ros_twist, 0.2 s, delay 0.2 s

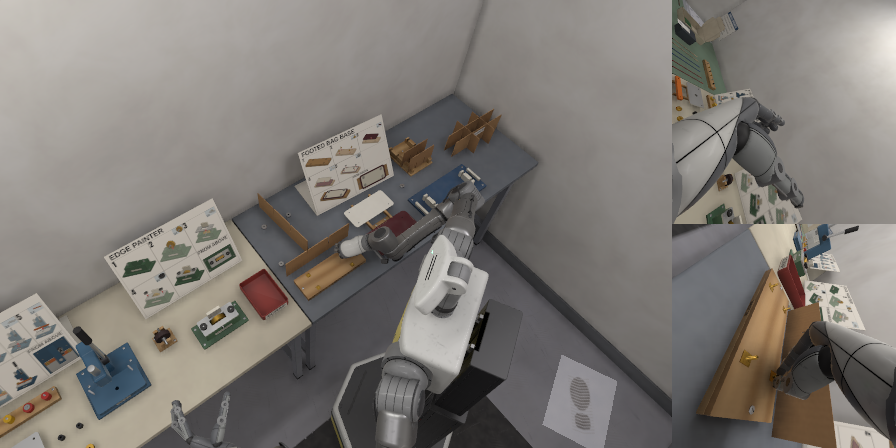R 449 -333 40, 43 -33 -84, 68 73 7, 0, tips 17 39 134, 18 58 136, 7 47 76, -11 44 67. L 508 451 488, 57 -81 17, -82 -57 2, 104, tips 9 10 133, 25 -112 135, 7 -113 135, -11 -113 131. Base. Camera 141 593 1735, 19 -51 -84, -91 -41 4

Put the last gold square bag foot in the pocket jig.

right_twist: {linear: {x: 0.000, y: 0.000, z: 0.000}, angular: {x: 0.00, y: 0.00, z: 0.00}}
right_gripper: {position: 0.003}
right_thumb: {thumb_x: -0.005, thumb_y: -0.020, thumb_z: -0.001}
right_index: {index_x: -0.005, index_y: 0.020, index_z: -0.001}
right_middle: {middle_x: 0.000, middle_y: 0.000, middle_z: 0.000}
right_ring: {ring_x: 0.000, ring_y: 0.000, ring_z: 0.000}
left_twist: {linear: {x: 0.000, y: 0.000, z: 0.000}, angular: {x: 0.00, y: 0.00, z: 0.00}}
left_gripper: {position: 0.104}
left_thumb: {thumb_x: 0.000, thumb_y: 0.000, thumb_z: 0.000}
left_index: {index_x: 0.000, index_y: 0.000, index_z: 0.000}
left_middle: {middle_x: 0.000, middle_y: 0.000, middle_z: 0.000}
left_ring: {ring_x: 0.000, ring_y: 0.000, ring_z: 0.000}
cmd_vel: {linear: {x: 0.000, y: 0.000}, angular: {z: 0.00}}
